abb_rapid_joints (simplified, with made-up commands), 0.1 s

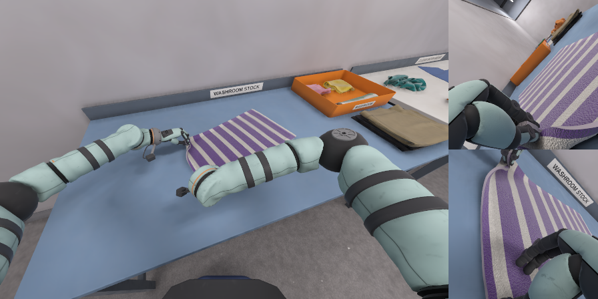R joints 94 25 -88 109 79 -112 151, 460 37 815, 3 0 -100, 99 -10 3, 40, tips 12 13 104, 18 65 106, 4 65 105. L joints 63 58 -57 79 143 -33 -59, 638 158 842, 27 -43 -86, -45 74 -51, 0, tips 14 -35 105, 19 -42 105, 3 -40 106. Torso joints 177. Base. Head 0 36. Camera 191 1 1292, 67 0 -74, 0 -100 0
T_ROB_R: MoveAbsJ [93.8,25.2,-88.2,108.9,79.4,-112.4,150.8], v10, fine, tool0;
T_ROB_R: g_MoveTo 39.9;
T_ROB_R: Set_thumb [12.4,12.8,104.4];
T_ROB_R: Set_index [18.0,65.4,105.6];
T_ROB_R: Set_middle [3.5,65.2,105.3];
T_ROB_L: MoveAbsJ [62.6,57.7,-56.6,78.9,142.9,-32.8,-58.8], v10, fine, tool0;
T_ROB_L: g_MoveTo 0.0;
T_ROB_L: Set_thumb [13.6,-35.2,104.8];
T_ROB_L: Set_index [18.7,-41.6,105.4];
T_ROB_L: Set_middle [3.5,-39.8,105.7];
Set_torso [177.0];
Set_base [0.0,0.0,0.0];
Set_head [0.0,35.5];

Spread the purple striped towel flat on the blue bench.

T_ROB_R: MoveAbsJ [93.6,25.1,-88.5,108.8,79.0,-112.4,151.0], v20, fine, tool0;
T_ROB_R: g_MoveTo 22.4;
T_ROB_R: Set_thumb [13.3,28.8,101.4];
T_ROB_R: Set_index [17.0,55.4,103.6];
T_ROB_R: Set_middle [3.5,60.2,103.3];
T_ROB_L: MoveAbsJ [62.7,57.7,-56.7,78.8,142.9,-32.9,-58.7], v10, fine, tool0;
T_ROB_L: Set_thumb [18.9,-73.3,79.5];
T_ROB_L: Set_index [13.3,-14.7,88.3];
T_ROB_L: Set_middle [4.4,-26.6,97.1];
Set_base [-0.1,0.2,0.0];
Set_head [0.0,35.4];
